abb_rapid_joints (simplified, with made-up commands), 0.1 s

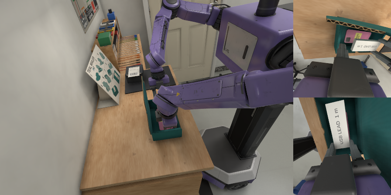R joints 111 20 60 97 -49 -57 -8, 482 21 99, 2 31 -95, 100 -5 0, 46. L joints 131 42 35 107 -34 -59 48, 487 183 110, -1 -27 -96, -5 -96 27, 0. Torso joints 772. Base. Camera 552 578 642, 0 -74 -67, -98 13 -15
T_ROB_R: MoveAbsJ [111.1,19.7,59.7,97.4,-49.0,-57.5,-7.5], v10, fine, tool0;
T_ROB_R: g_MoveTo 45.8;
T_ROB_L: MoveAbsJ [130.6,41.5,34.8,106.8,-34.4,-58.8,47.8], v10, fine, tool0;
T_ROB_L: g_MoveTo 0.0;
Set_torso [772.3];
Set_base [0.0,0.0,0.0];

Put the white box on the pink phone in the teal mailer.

T_ROB_R: MoveAbsJ [107.8,18.2,57.4,96.0,-52.5,-53.4,-8.6], v150, fine, tool0;
T_ROB_R: g_MoveTo 35.9;
T_ROB_L: MoveAbsJ [130.5,41.5,34.8,106.8,-34.4,-58.9,47.7], v10, fine, tool0;
T_ROB_L: g_MoveTo 0.3;
Set_base [-0.1,0.0,0.0];
